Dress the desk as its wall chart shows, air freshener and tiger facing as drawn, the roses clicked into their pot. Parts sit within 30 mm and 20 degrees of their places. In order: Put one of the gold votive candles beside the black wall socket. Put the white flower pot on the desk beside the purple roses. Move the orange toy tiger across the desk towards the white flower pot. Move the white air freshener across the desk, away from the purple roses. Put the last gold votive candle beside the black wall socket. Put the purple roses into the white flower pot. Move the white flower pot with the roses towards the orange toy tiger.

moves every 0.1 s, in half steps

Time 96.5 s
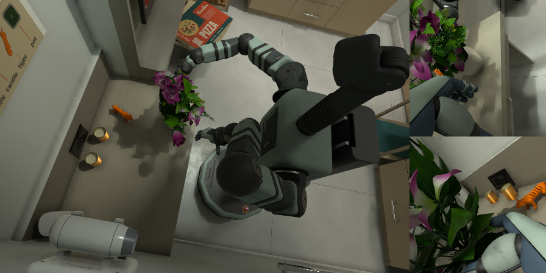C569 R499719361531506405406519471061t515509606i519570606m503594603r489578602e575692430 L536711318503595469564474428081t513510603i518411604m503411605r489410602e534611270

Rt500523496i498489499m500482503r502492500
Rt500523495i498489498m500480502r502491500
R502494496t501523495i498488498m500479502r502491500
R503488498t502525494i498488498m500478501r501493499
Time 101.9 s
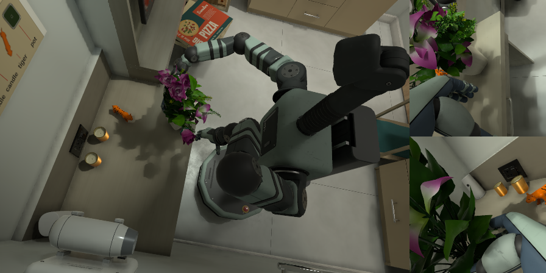C569 R501719361543506410411520458076t511498605i519582606m504590605r488580604e570690428 L536712318503595469564474428081t513510603i518411604m503411605r489410602e534611270

R502494496t503486496i498513495r502515497
Rt503490496i499504498r503511497
Rt504494498i500497501r502506498
R502496499t502505502i500495502m500498500r500497501
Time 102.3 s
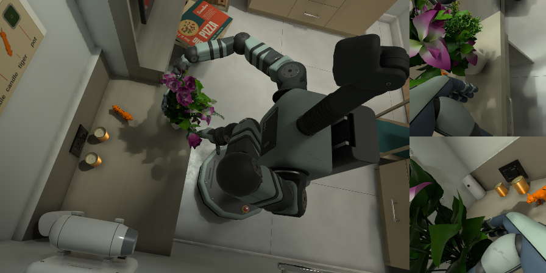C569 R501719360543506410411519458081t512485601i517589604m503589605r490595601e570690428 L536712318503595469564474428081t513510603i518411604m503411605r489410602e534611270

Rt501504502i500499501m500499500
Rt501504502r499495501
R498498501t502502501
R494498506t502502501
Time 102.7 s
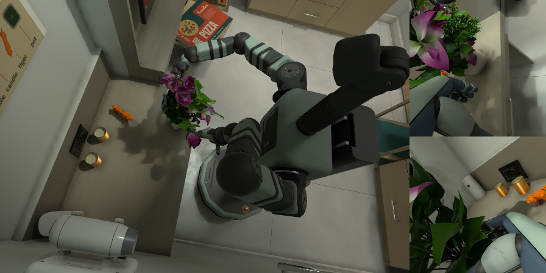C569 R501718361543505410411519458081t512489603i517586605m503589605r490589602e569689428 L536712318503595469564474428081t513510603i518411604m503411605r489410602e534611270

R491496508
R489496509
R491496508
R492496510m501499500
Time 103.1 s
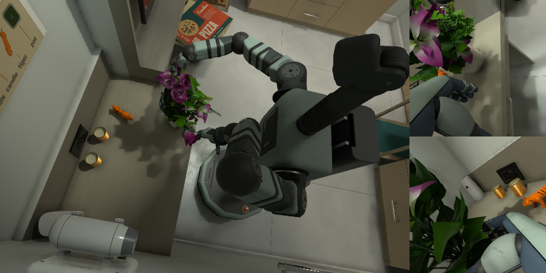C569 R499718363544505410411519458081t512490603i517586605m503589605r489589602e567688427 L536712318503595469564474428081t513510603i518411604m503411605r489410602e534611270

R492496510t503501500
R493496507
R495496503
R500498500
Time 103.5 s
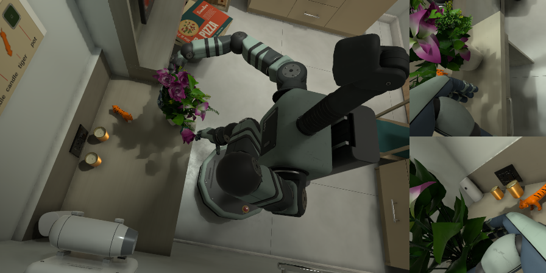C569 R497718365544505410411519458081t513491603i517586605m503589605r489589602e566687427 L536712318503595469564474428081t513510603i518411604m503411605r489410602e534611270

Rm501499501
hold
hold
R501498497t502501501i500501500m501497500r500499500
R499498496t502498499i500504498m500501499r500503500
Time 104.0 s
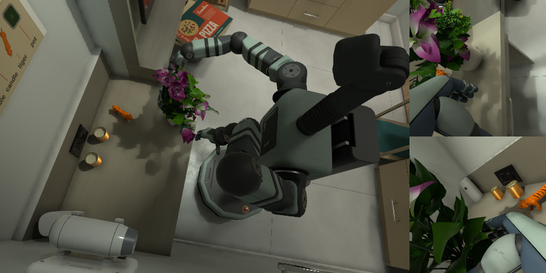C569 R497718365543505410411519458081t513490603i517587605m504589606r489589602e566687427 L536712318503595469564474428081t513510603i518411604m503411605r489410602e534611270

Rt502493497i500508496m500506497r500506498
R499496496t501489494i500511494m500511494r500509495
Rt504485490i500512493m500512493
R501498497t501484488i500511492m500510493r500508495
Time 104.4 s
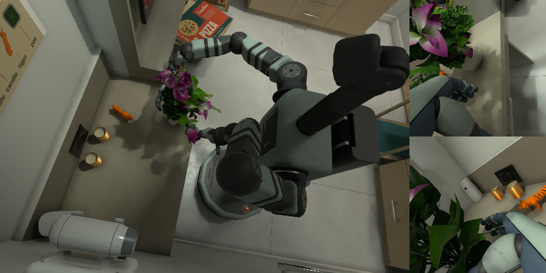C569 R496718365543506410411519458081t513479597i518599599m504600599r489597597e565687426 L536712318503595469564474428081t513510603i518411604m503411605r489410602e534611270

R501498497t501483485i500511492m500510493r500509494
R499498496t498486484i500510492m499510492r500512492
Rt500489487r500510492
R501498497
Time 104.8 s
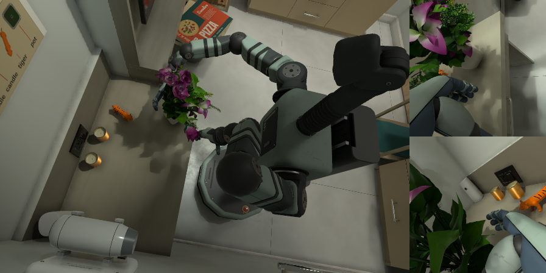C569 R496718365543506410411519458081t511469588i518610590m503610591r489610589e565687426 L536712318503595469564474428081t513510603i518411604m503411605r489410602e534611270

R501498497t504492491m500501499
R499498496
Rt504492491
Rt504492491
hold
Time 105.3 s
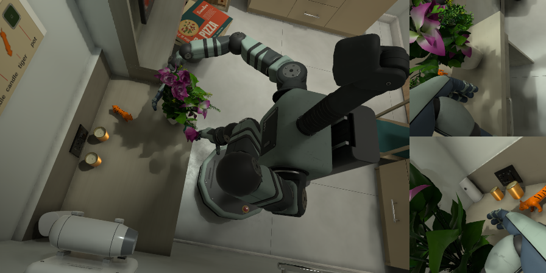C569 R495718365544506410411519458081t513468588i518610589m503611591r489611587e564687426 L536712318503595469564474428081t513510603i518411604m503411605r489410602e534611270

Rt504492492
R502498499
R502498499499502503500
R502500499499502506500t502493492
R501500502498504508500
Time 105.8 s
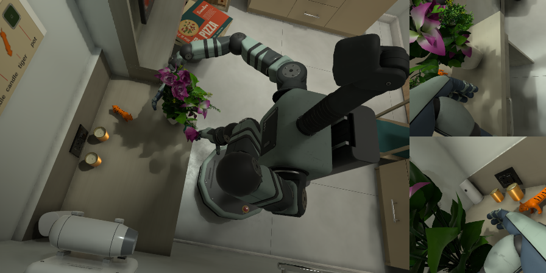C569 R495718365542506410410516459081t515468588i518610589m503611591r489611587e565688426 L536712318503595469564474428081t513510603i518411604m503411605r489410602e534611270

R501500502497506509500t501493493
R500500500497504509500t500493493
R502500499496504508500
hold
